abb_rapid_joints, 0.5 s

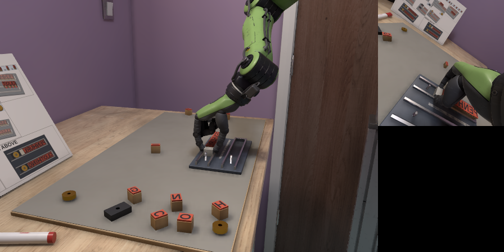R joints -44 53 114 -72 116, 224 -474 41, 4 -2 -100, 21 -98 2, 10, tips 15 29 124, 16 64 125, 7 45 63, -10 43 56. Torso joints 889. Base. Camera 892 -150 320, -83 -48 -29, -50 87 0
MoveAbsJ [-44.4,53.3,113.8,-72.4,116.1], vmax, fine, tool0;
g_MoveTo 10.0;
Set_thumb [15.2,29.1,124.0];
Set_index [15.9,63.6,125.4];
Set_middle [6.9,44.6,62.6];
Set_ring [-10.0,43.4,55.6];
Set_torso [888.8];
Set_base [0.0,0.0,0.0];

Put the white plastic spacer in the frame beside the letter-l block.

MoveAbsJ [-44.4,53.2,113.8,-72.4,116.1], vmax, fine, tool0;
g_MoveTo 18.5;
Set_thumb [15.1,23.3,124.1];
Set_index [15.6,70.2,125.5];
Set_middle [6.9,43.5,68.6];
Set_ring [-10.0,42.4,60.6];
